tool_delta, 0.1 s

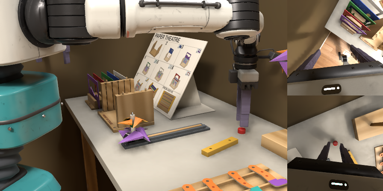R 290 373 904, 0 100 0, -8 0 -100, 41. L -364 212 1202, 0 100 0, 91 0 -42, 128. Base. Camera 416, -1 30 95, 100 4 0

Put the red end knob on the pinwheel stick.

R500501509 L500500500 B500500500
